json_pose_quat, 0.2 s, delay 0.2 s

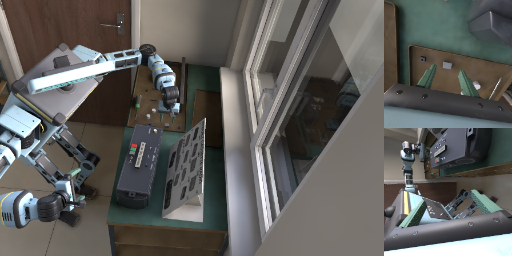R 394 -327 232, -5 85 -52, 37 -47 -80, 108. L 515 309 61, -1 0 -100, -95 -32 1, 54. Base. Camera 939 -900 1461, -15 65 -75, 92 36 13
{"right": {"position": [0.394, -0.327, 0.232], "rotation": [0.484, -0.854, -0.176, -0.071], "gripper": 0.108}, "left": {"position": [0.515, 0.309, 0.061], "rotation": [0.001, 0.814, -0.581, -0.003], "gripper": 0.054}, "base": [0.000, 0.000, 0.000]}

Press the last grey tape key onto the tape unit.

{"left": {"position": [0.515, 0.312, 0.039], "rotation": [0.001, 0.819, -0.574, -0.003], "gripper": 0.035}}
